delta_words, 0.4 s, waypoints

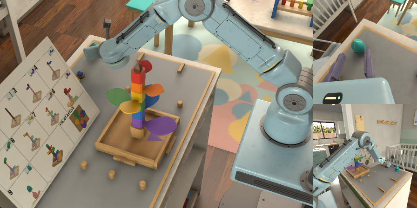R -186 970 1244, -33 51 80, 92 0 38, 49. Base. Camera 1036, 1 71 70, 100 -1 0

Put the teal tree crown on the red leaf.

R left 14 down 38 away 27 B500500500
